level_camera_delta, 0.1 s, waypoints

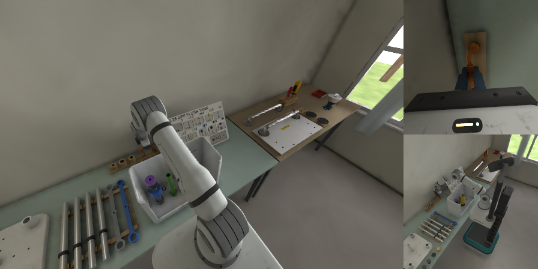R -374 764 649, -11 98 17, 52 20 -83, 12. Base. Head -32 45. Camera 848, 0 71 71, 100 0 0

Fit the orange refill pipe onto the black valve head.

R500470500500501499488 B500500500 E501500
